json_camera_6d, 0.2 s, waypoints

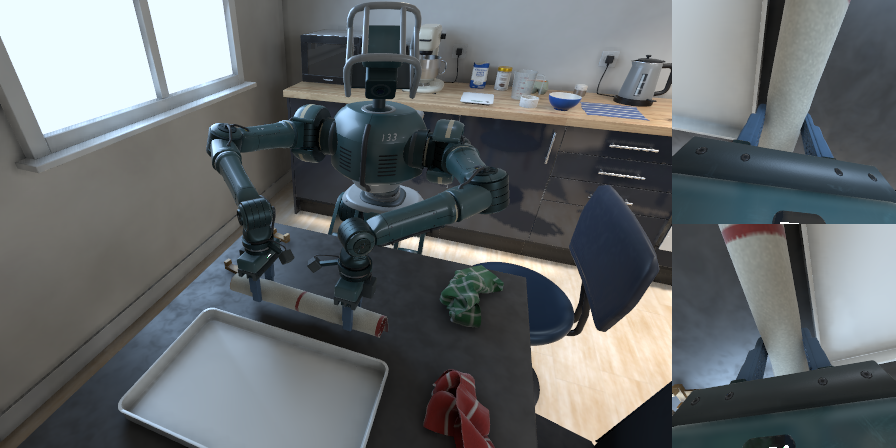R -175 158 901, -1 86 51, -38 47 -80, 46. L 36 204 828, -2 86 51, 37 -47 80, 46. Base. Camera 705, 0 -84 -54
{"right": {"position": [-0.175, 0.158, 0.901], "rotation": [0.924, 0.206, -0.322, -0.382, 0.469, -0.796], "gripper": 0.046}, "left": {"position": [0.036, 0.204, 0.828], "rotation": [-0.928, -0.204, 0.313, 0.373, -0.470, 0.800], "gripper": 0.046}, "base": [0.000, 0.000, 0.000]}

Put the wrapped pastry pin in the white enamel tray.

{"right": {"position": [-0.194, 0.164, 0.862], "rotation": [0.927, 0.203, -0.315, -0.373, 0.415, -0.830], "gripper": 0.036}, "left": {"position": [0.016, 0.210, 0.790], "rotation": [-0.931, -0.198, 0.308, 0.364, -0.414, 0.834], "gripper": 0.037}, "base": [0.000, 0.000, 0.000]}
